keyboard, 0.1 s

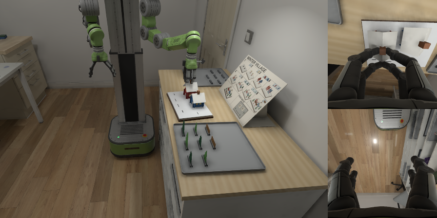R -379 518 1129, 0 100 0, 99 0 11, 126, tips 18 -74 147, 18 74 147, -18 74 147, -18 -74 147. L 170 530 1086, 0 100 0, 21 0 -98, 8, tips 19 12 146, 18 -12 147, -18 -5 143, -18 6 144. Base. Camera 1524, 1 57 82, 100 -3 0

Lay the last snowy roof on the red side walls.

L> f6 x8
